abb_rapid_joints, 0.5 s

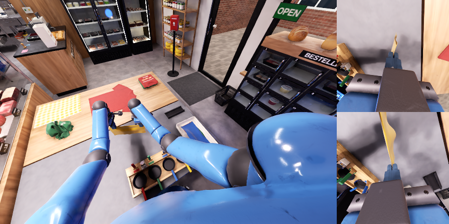R joints -21 38 64 0 -102 -53, 612 -10 190, 0 0 -100, 96 -27 0, 2. L joints -3 41 58 0 -100 78, 666 183 191, 0 0 -100, 96 -26 0, 2. Torso joints 781. Base. Camera 102 -34 903, 60 -23 -77, -36 -93 0
T_ROB_R: MoveAbsJ [-21.4,38.2,63.9,0.0,-102.1,-52.7], vmax, fine, tool0;
T_ROB_R: g_MoveTo 2.1;
T_ROB_L: MoveAbsJ [-2.9,41.5,57.9,0.0,-99.6,77.7], vmax, fine, tool0;
T_ROB_L: g_MoveTo 2.0;
Set_torso [781.2];
Set_base [0.0,0.0,0.0];

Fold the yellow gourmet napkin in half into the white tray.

T_ROB_R: MoveAbsJ [-21.1,38.1,63.9,0.1,-102.1,-52.9], vmax, fine, tool0;
T_ROB_R: g_MoveTo 0.0;
T_ROB_L: MoveAbsJ [-3.1,41.6,57.8,0.0,-99.6,77.4], vmax, fine, tool0;
T_ROB_L: g_MoveTo 0.0;
Set_base [16.3,-62.6,-4.5];
